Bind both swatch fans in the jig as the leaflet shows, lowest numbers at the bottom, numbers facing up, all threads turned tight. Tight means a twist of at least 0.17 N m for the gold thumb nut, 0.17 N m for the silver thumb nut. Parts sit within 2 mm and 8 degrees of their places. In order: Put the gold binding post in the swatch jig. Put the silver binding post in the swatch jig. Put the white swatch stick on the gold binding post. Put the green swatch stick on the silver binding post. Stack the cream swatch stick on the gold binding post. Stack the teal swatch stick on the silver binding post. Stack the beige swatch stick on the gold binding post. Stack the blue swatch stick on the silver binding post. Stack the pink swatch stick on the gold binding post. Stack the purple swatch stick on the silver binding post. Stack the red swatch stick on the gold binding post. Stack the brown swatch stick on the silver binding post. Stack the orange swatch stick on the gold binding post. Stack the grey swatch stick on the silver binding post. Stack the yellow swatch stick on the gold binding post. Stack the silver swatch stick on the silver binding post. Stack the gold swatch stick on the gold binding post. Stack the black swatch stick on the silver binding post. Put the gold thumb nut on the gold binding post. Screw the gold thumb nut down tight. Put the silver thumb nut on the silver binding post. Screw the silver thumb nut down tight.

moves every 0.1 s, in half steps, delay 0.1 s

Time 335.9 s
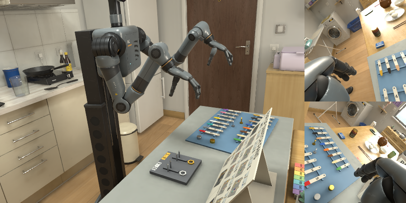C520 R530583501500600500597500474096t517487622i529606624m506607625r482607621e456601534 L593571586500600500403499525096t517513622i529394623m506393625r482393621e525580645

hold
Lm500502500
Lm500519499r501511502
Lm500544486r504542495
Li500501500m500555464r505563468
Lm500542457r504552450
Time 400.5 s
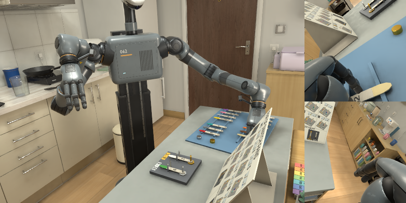C520 R430566454500600500527500404096t517487622i529606623m506607625r482607621e387591516 L607642497500600500547500588004t517469623i525441625m506456570r487460562e584586597

L444442496500496500500
L416448496502494501500
L400460494500494503500
L393476493500494503500
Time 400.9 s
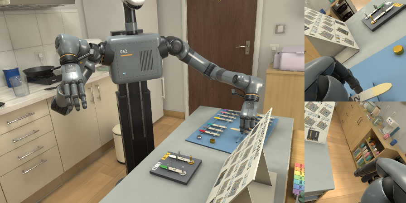C520 R430566454500600500527500404096t517487622i529606623m506607625r482607621e387591516 L596632496500600500545500590004t517469623i525441625m506456570r487460562e584585601

L391492492499494502500
L391498489499494502500
L392500485500494503500
L392498475500494503500e473536476
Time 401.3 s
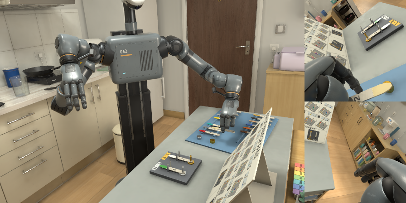C520 R430566454500600500527500404096t517487622i529606623m506607625r482607621e387591516 L573629495499600500540501592004t517469623i525441625m506456570r487460562e581588604

L398498461499494502500e470540458
L405496446497494503500
L412496434499494502500
L419496425499494502500
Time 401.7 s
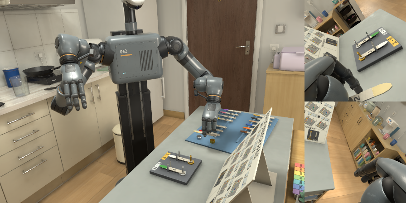C520 R430566454500600500527500404096t517487622i529606623m506607625r482607621e387591516 L551628487497600499536502593004t517469623i525441625m506456570r487460562e575596595

L422494422499494502500
L423496423499494502500
L429502432499496502500
L440512447499496502500
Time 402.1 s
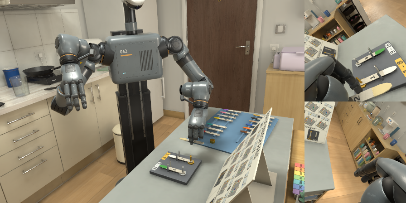C520 R430566454500600500527500404096t517487622i529606623m506607625r482607621e386591516 L535627472496600499532502595004t517469623i525441625m506456570r487460562e568601576

L458522466
L474526484
L488518496
hold
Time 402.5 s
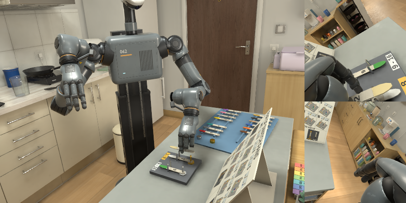C520 R429566454500600500527500404096t517487622i529606623m506607625r482607621e386591516 L524631462496600499530502596004t517469623i525441625m506456570r487460562e562602567

hold
hold
L497506497500504500500
L493510497501506498500
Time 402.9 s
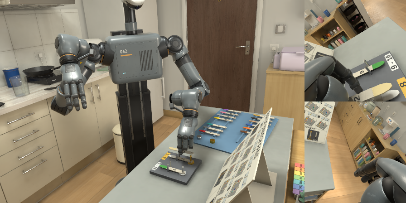C520 R430566454500600500527500404096t517487622i529606623m506607625r482607621e386591516 L523632462496600498530503595004t517469623i525441625m506456570r487460562e561603568

L494508498
L497506497500502500500
L500508500
L502508501
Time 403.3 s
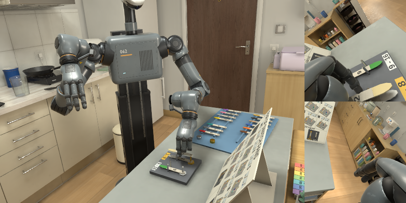C520 R430566454500600500527500404096t517487622i529606623m506607625r482607621e387591516 L522634461496600499532502595004t517469623i525441625m506456570r487460562e561602567

hold
hold
hold
L500512500
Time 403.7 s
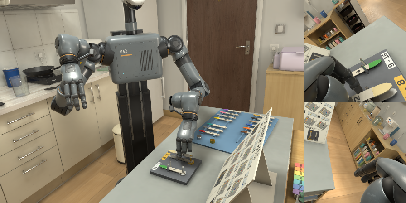C520 R430566454500600500527500404096t517487622i529606623m506607625r482607621e387591516 L522635461496600499533502595004t517469623i525441625m506456570r487460562e561602567

L500522500
L500526500
L500522500
hold
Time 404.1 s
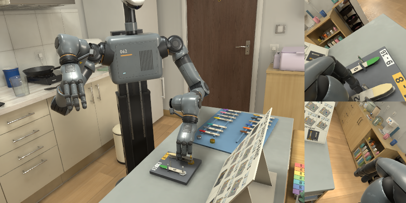C520 R430566454500600500527500404096t517487622i529606623m506607625r482607621e387591516 L522638461496600499533502595004t517469623i525441625m506456570r487460562e561603568

L499504502
hold
hold
L500500500i500502499m500500499r500499499
Lt500499500i500501500r500499500
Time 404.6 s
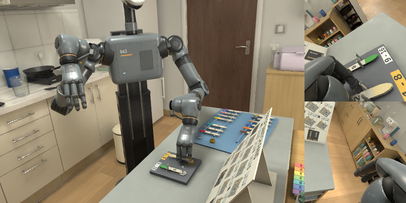C520 R430566454500600500527500404096t517487622i529606623m506607625r482607621e386591516 L522640461496600499533502595004t517469623i525441625m506456570r487460562e560603568

Lt500501500i500499500m500500501r500501500
Lt500502500i500499500m500500501r500501501
Lt500502500i500498500
Lt500503500i500497500
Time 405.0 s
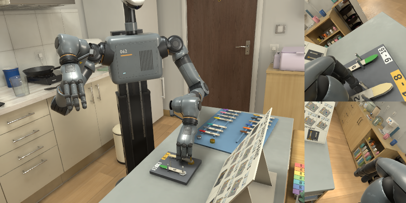C520 R430566454500600500527500404096t517487622i529606623m506607625r482607621e387591516 L522640461496600499533502595006t517470623i525440625m506456570r487460562e560603568

Lt500505500i501493500
Lt500503500m500500502r500500502
Lm500500503r500500503
Lm500500504r500500504
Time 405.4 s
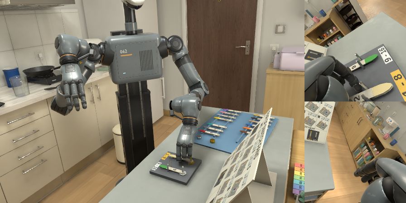C520 R430566454500600500527500404096t517487622i529606623m506607625r482607621e387591516 L522640461496600499533502595013t517474624i525434625m506456571r487460563e560603568

hold
hold
L500494500
L503464503
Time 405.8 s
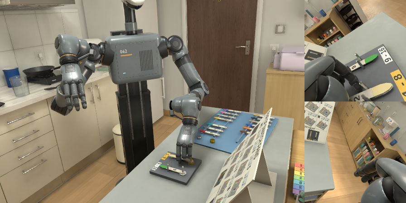C520 R430566454500600500527500404096t517487622i529606623m506607625r482607621e387591516 L522640461496600499533502595014t517475623i525432625m506456574r487460566e560603568

L508436509
L528442535501502498500
L550464563501504498500
L563486581501506498500
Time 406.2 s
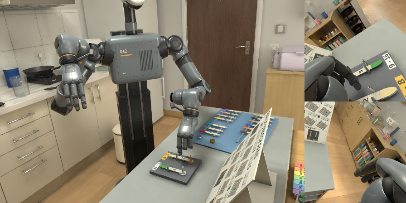C520 R429566454500600500527500404096t517487622i529606623m506607625r482607621e386591516 L524630464497600499533502594014t517475623i525432625m506456575r487460566e564602569

L568496585
L568500585501504498500
L566502584501506498500
L565502585501506498500e523470596
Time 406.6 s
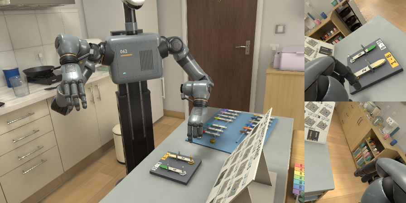C520 R430566454500600500527500404096t517487622i529606623m506607625r482607621e387591516 L538628482498600499536502593014t517475623i525432625m506456575r487460566e572599588

L563502584501506498500e515466594
L566502584e511460591
L566500584501504498500e509454592
L565500583501506498500e502452587
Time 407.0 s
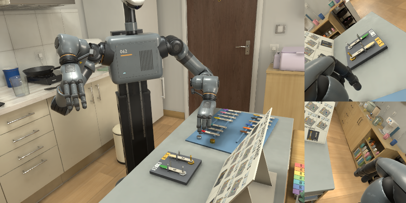C520 R430566454500600500527500404096t517487622i529606623m506607625r482607621e387591516 L552628500499600499540501592014t517475623i525432625m506456575r487460566e576591609

L566502584e494448585
L566502584503504500500e487452577
L565502583503506500500
L563508578501506498500
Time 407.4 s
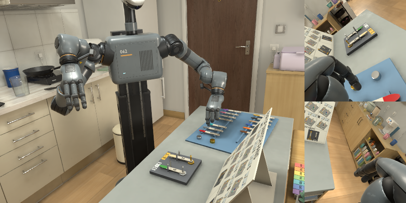C520 R430566454500600500527500404096t517487622i529606623m506607625r482607621e387591516 L566628518499600499543501590014t517475623i525432625m506456575r487460566e575580628

L558518572501504498500
L541534551
L523544529
L511530512501502498500
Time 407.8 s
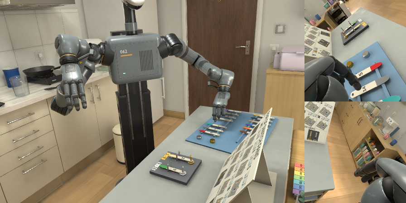C520 R430566454500600500527500404096t517487622i529606623m506607625r482607621e387591516 L577631532500600499546501589014t517475623i525432625m506456575r487460566e570574638

L503510503
hold
hold
L498516499
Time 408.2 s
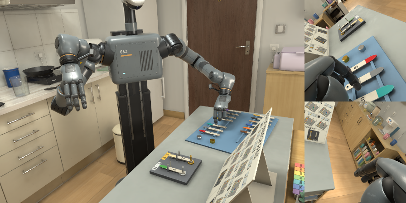C520 R430566454500600500527500404096t517487622i529606623m506607625r482607621e387591516 L579636534500600500547500588014t517475623i525432625m506456575r487460566e569575639

L498532496
L500532497
L500524500
L499512502
